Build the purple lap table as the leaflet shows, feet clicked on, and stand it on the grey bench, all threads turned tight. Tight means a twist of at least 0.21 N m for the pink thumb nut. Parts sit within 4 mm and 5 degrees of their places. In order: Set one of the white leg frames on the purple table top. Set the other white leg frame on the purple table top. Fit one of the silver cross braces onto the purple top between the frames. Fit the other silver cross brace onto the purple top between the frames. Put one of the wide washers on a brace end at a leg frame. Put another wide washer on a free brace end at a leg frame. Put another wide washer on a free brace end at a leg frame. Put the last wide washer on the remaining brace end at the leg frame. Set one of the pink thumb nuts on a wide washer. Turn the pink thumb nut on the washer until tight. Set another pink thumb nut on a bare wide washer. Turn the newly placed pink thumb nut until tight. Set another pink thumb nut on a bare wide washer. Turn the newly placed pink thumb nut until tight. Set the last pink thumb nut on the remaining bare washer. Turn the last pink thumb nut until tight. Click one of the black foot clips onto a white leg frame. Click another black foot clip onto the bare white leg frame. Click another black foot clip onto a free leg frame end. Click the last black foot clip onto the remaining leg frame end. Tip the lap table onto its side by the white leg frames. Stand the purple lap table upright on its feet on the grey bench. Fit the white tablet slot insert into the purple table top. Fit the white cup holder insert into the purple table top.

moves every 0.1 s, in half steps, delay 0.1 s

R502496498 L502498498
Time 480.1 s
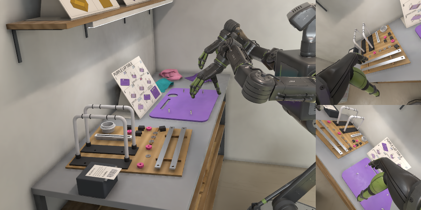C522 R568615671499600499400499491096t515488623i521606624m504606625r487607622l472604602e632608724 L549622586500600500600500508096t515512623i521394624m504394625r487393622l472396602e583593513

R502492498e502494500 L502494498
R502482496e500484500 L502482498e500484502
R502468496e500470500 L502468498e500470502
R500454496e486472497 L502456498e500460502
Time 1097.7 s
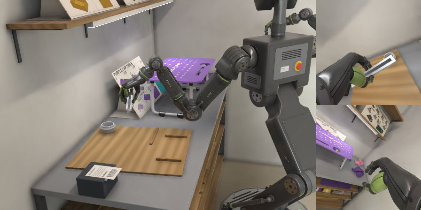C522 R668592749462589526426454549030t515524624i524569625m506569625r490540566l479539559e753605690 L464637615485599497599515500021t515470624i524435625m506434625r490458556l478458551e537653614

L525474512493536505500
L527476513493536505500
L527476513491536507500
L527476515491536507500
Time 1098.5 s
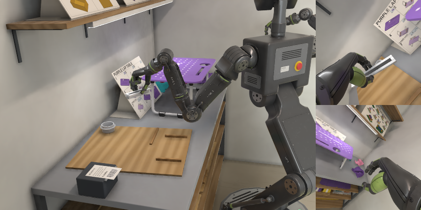C522 R668592749462589526426454549030t515524624i524569625m506569625r490540566l479539559e753605690 L475627622474597496582520446021t515470624i524435625m506434625r490458556l478458551e534652608

L530482523490536503500e488488433
L532484523490536503500e488484437
L532484525492536503500e487482447
L532484527492536501500t503482495m500508497r500499500e486478457
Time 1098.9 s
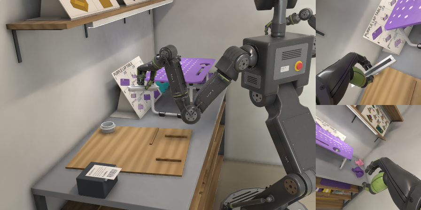C522 R668592749462589526426454549030t515524624i524569625m506569625r490540566l479539559e753606690 L482623627469595496563517424021t515470624i524435625m506434625r490458556l478458551e532649595

L533484529490536501500e483476464
L533486529488536501500e483472462
L526492523492528499500e487476467
L511496511
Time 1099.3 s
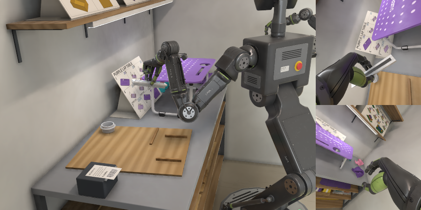C522 R668592749462589526426454549030t515524624i524569625m506569625r490540566l479539559e753605690 L489620633468595496541510409021t516470624i524434625m507434625r490457556l478458551e528643587

L502498502
hold
L498498500500500500500
L507496509498508500500e495490487
L522492522492524499500e487472469
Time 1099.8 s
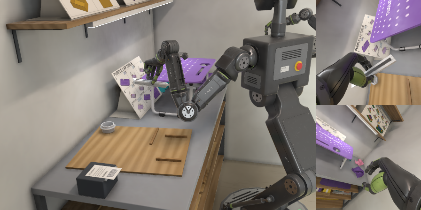C522 R668592749462589526426454549030t515524624i524569625m506569625r490540566l479539559e753605690 L489620633468595497539510409021t516470624i524434625m507434625r490457556l478458551e528642585

L533490531488534499500e482458458
L535490533490536499500e479452462
L537492536490536497500
L537492536490536495500
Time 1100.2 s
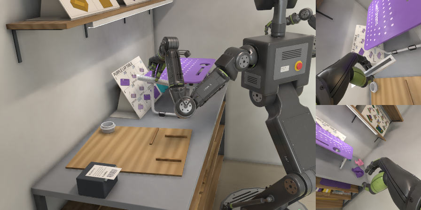C522 R668592749462589526426454549030t515524624i524569625m506569625r490540566l479539559e753606690 L496618640468595497516502401021t516470624i524434625m507434625r490457556l478458551e523632578

L537492538490536495500
L536492540490536495500
L537492538490536495500
L537494538492536495500
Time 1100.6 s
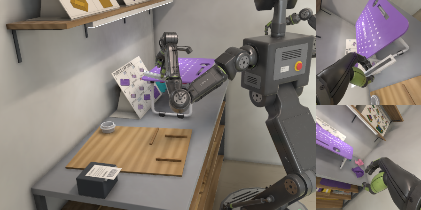C522 R668592749462589526426454549030t515524624i524569625m506569625r490540566l479539559e753605690 L505617649470595498488494401021t516470624i524434625m507434625r490457556l478458551e518623580

L536494540493536493500
L536494540493536493500
L536494540495536493500
L536494542495536491500
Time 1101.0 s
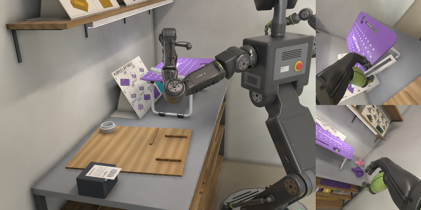C522 R668592749462589526426454549030t515524624i524569625m506569625r490540566l479539559e753605690 L513616658474597500460489409021t516470624i524434625m507434625r490457556l478458551e513611581

L535496539495534491500e482450522
L533496537497532492500e484486545
L532496541497534490500e486516569
L536496542497536492500
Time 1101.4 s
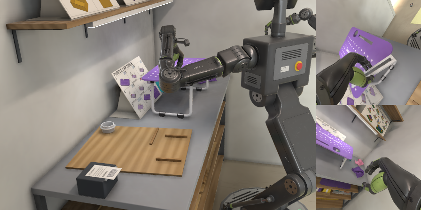C522 R668592749462589526426454549030t515524624i524569625m506569625r490540566l479539559e753606690 L521615667480598502437489423021t516470624i524434625m507434625r490457556l478458551e509606590

L538496544497536492500
L538496544497536492500e498518582
L538496542497536494500e501508574
L538496540499536494500t501482494e507510577
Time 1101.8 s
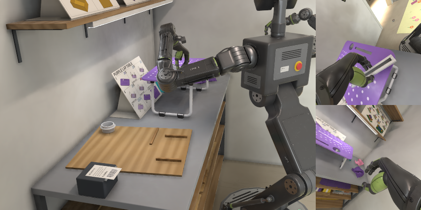C522 R668592749462589526426454549030t515524624i524569625m506569625r490540566l479539559e753605690 L529614677487599504417492444021t516470624i524434625m507434625r490457556l478458551e508610609

L538498542499538492500e511510577
L538498542499538494500e515508578
L538498542501536494500
L538498544501536494500
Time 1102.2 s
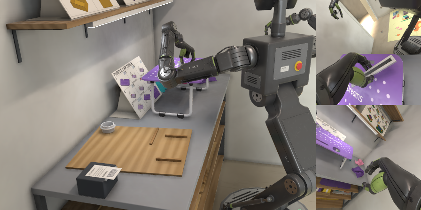C522 R668592749462589526426454549030t515524624i524569625m506569625r490540566l479539559e753605690 L538614687494600505405495470021t515470624i524434625m507434625r490457556l478458551e511612626

L538498544500536496500
L540500542500538496500
L540500542500538496500e528490565
L540502542502536498500e521474554
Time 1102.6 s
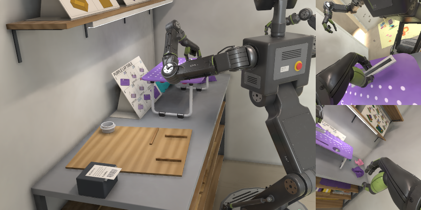C522 R668592749462589526426454549030t515524624i524569625m506569625r490540566l479539559e753605690 L547614697499600506400499499021t515470624i524434625m507434625r490457556l478458551e517611642

L536506540502534500500e518468546
L533508537502532498500e518468542
L527510531500526498500e517474534
L518514520500518500500e512482523
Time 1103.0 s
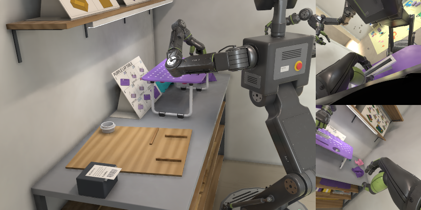C522 R668592749462589526426454549030t515524624i524569625m506569625r490540566l479539559e753605690 L556616706502600507403500525021t515470624i524434625m507434625r490457556l478458551e521604651

L511514511502512500500e509494515
L506512505502506500500e502494504
L500508500e498496498
L498502498e498498498
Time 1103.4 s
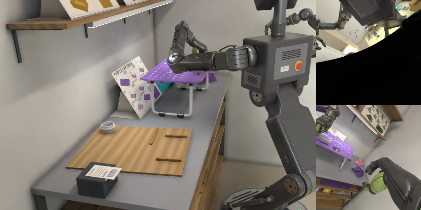C522 R668592749462589526426454549030t515524624i524569625m506569625r490540566l479539559e753605690 L558619709502600506405500532021t515470624i524434625m507434625r490457556l478458551e522603652

hold
hold
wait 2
L498498496
L497498494
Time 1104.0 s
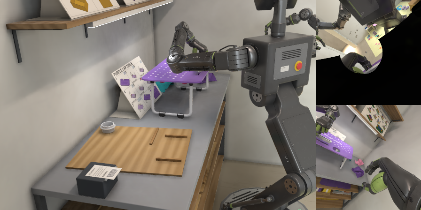C522 R668592749462589526426454549030t515524624i524569625m506569625r490540566l479539559e753606690 L558620709502600507405500532021t515470624i524434625m507434625r490457556l478458551e521603652

hold
hold
hold
L498500498
L498504498
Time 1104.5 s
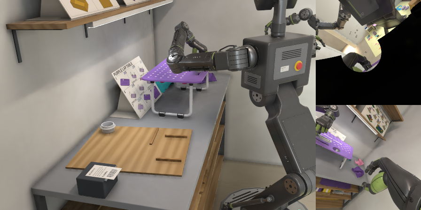C522 R668592749462589526426454549030t515524624i524569625m506569625r490540566l479539559e753606690 L558620709502600507405500532021t515470624i524434625m507434625r490457556l478458551e521603652

L498508496502500498500e493496491
L498508496502498498500e489492487
L498506496502498498500e491492489
L500506496e495494493
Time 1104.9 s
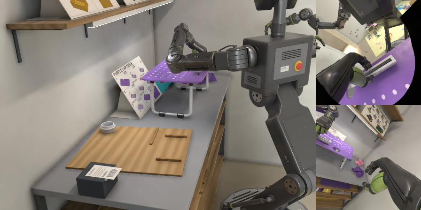C522 R668592749462589526426454549030t515524624i524569625m506569625r490540566l479539559e753606690 L558622709503600508405500531021t515470624i524434625m507434625r490457556l478458551e519602650

L500504498e496494496
L498502498e496490498
L496500498e496492496
L500500496
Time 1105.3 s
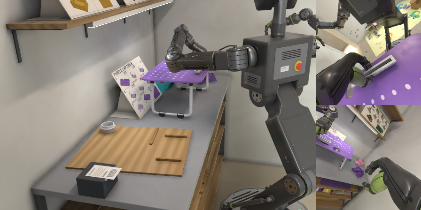C522 R668592749462589526426454549030t515524624i524569625m506569625r490540566l479539559e753606690 L557623709503600508405500531021t515470624i524434625m507434625r490457556l478458551e519600648

L502502496
L498502498
L496502496
L497504494
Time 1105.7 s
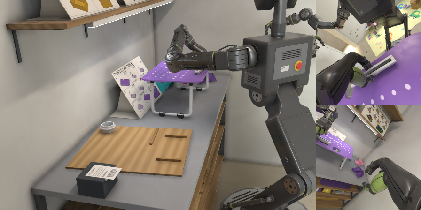C522 R668592749462589526426454549030t515524624i524569625m506569625r490540566l479539559e753605690 L557624709503600508405501531021t515470624i524434625m507434625r490457556l478458551e518601648

L499506492
L499506494498500500500
L498506496496500502500
L498508498496500502500t503482494m499509496
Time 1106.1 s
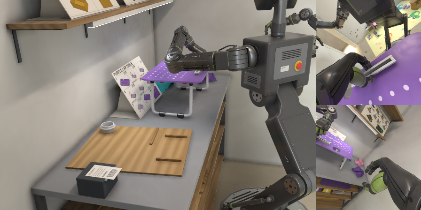C522 R668592749462589526426454549030t515524624i524569625m506569625r490540566l479539559e753605690 L557625708503600506405501531021t515470624i524434625m507434625r490457556l478458551e518602648

L498508498494500503500
L500508500492500503500e505488511
L500506500494500503500
hold
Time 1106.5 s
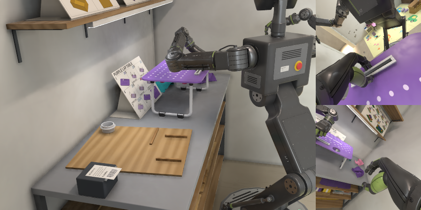C522 R668592749462589526426454549030t515524624i524569625m506569625r490540566l479539559e753606690 L557628708501600501405500531021t515470624i524434625m506434625r490457556l478458551e519600650

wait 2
Lt502489497i499506499m500505498
Lt500498500i500501500m500501500
Lt500502500i500498500m500498500
Lt500504500i500496500m500496500
Lt500509500i500492500m500492500r500501501l500501501
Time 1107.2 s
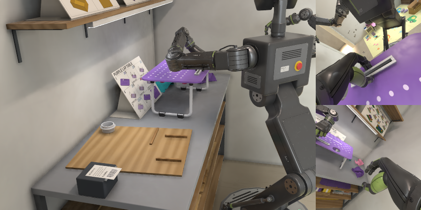C522 R668592749462589526426454549030t515524624i524569625m506569625r490540566l479539559e753606690 L557628708500600501405500531024t515472624i524433625m507432625r490457556l478458551e519600650

Lt500524499i500478499m500480500r500500503l500501504
Lt500534498i500468498m500477500r500501504l500501503
Lt500528498i499469497m500483500r500503505l501501505
L500498498t500510500i499490500m500490500r500502506l501501504
